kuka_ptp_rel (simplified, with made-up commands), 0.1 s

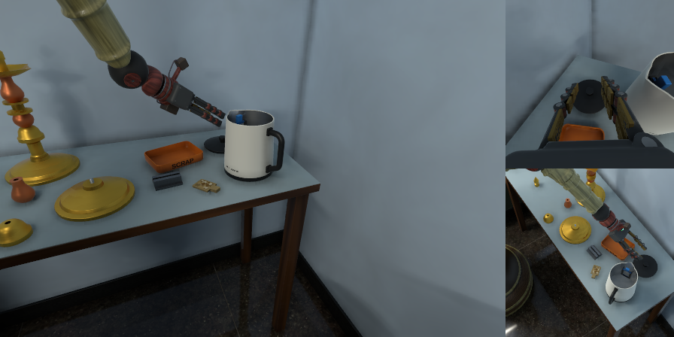R joints -7 60 7 79 -130 28 -31, 925 5 122, 77 -28 -57, -33 -94 1, 50. Torso joints 279. Camera 250 -403 396, 80 31 -51, 38 -92 4

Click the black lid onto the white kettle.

PTP_REL {A1 -0.03, A2 0.64, A3 0.29, A4 -0.55, A5 -0.44, A6 0.28, A7 0.53}
